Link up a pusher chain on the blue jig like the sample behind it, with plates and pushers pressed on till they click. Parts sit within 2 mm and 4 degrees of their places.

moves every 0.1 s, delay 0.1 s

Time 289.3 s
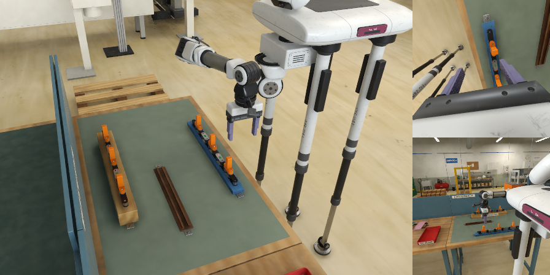C534 R530672510499600500407499464080e483625585

hold
hold
hold
hold
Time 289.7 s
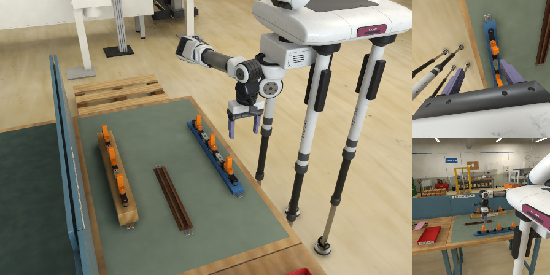C534 R530672510500600500407500464080e483625585

hold
hold
hold
hold
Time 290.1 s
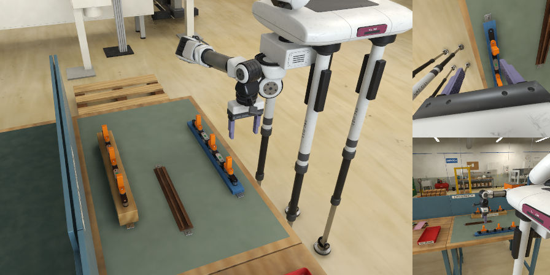C534 R530672510500600500407500464080e483625585

done
